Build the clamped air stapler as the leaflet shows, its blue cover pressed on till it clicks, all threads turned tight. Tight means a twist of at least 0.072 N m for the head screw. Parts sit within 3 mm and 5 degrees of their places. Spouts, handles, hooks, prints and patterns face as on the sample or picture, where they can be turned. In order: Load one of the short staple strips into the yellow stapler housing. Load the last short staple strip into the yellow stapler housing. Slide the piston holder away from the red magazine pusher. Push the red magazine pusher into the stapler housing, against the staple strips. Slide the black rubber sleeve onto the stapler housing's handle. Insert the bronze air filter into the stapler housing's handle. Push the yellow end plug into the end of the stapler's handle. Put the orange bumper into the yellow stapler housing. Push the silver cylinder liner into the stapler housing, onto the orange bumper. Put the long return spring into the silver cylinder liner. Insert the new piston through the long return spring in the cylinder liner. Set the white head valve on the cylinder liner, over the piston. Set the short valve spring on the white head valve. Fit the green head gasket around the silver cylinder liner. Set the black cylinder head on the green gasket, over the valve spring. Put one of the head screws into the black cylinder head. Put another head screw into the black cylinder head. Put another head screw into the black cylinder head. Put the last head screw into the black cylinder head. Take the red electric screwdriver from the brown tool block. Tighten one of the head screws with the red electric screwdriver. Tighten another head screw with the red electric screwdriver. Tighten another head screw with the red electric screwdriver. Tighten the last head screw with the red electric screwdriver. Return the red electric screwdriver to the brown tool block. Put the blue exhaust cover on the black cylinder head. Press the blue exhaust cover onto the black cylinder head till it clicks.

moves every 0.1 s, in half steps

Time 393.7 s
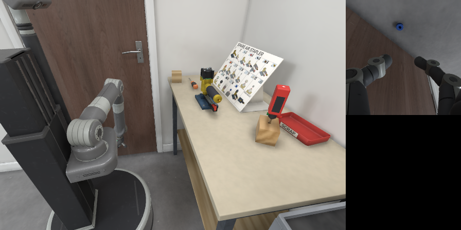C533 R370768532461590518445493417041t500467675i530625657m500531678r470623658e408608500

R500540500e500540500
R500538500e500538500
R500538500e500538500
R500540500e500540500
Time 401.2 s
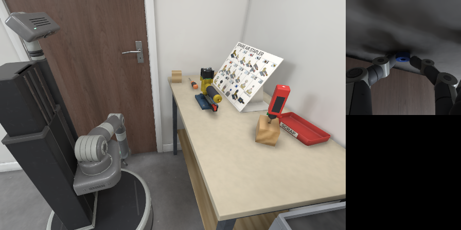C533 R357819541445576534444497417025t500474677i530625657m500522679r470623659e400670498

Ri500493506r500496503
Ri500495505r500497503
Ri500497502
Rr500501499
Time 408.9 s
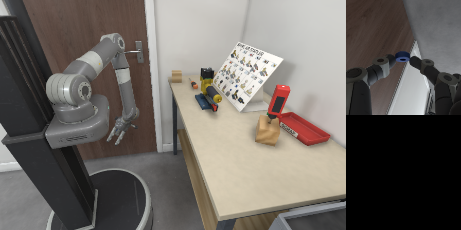C533 R400693505449576539480534408025t500474676i530609669m500521678r470609669e421546497

R564432444515482490500e543446474
R564434444515482490500e545448471
R564434444515482490500e549446466
R566434444515482490500e552444458
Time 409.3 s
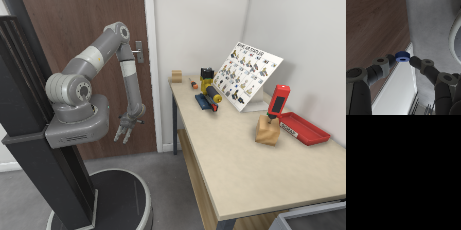C533 R414678492450576541496545411025t500474676i530609669m500521678r470608669e430533490

R564434444515480490500e549442455
R564432444515480490500
R564432444515482488500
R563432443515482488500
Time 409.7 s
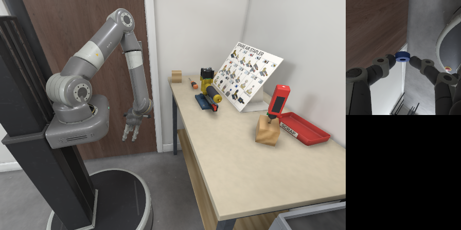C533 R428663480452576543513555417025t500474676i530608669m500521678r470608669e440520479

R563432443515482488500
R563432443515482488500
R561432441514482486500
R561432441516482485500e511442431
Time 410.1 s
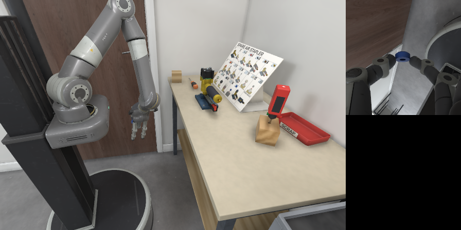C533 R441648468454576546529561427025t500474676i530608669m500521678r470608669e446505464

R560432440516480485500
R557432438513480484500
R557430438513482484500
R555430437515482483500
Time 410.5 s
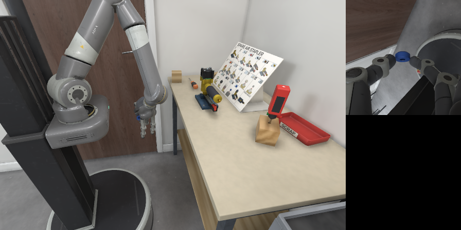C533 R454633455458577548546564439025t500474676i530608669m500521678r470608669e446493447

R556430435514482481500
R556430435513482480500
R554432435513482480500
R556434435513482480500
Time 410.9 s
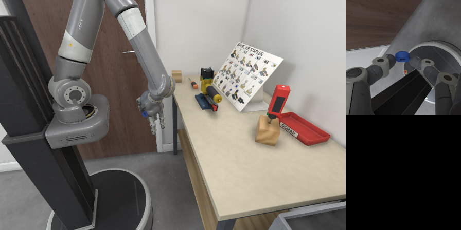C533 R466618441464577552564561453025t500474676i530608669m500521678r470608669e441483430

R560434433513482480500e484480450
R560436433513482480500
R562438434513482480500
R566444433513480478500
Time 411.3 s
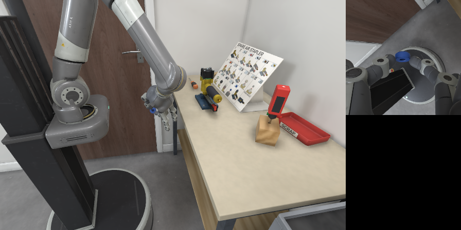C533 R479604426469577555578554469025t500474676i530608669m500521678r470608669e438480419

R570450433513480478500
R575458434515482477500
R579466434515482477500
R584476436515480479500
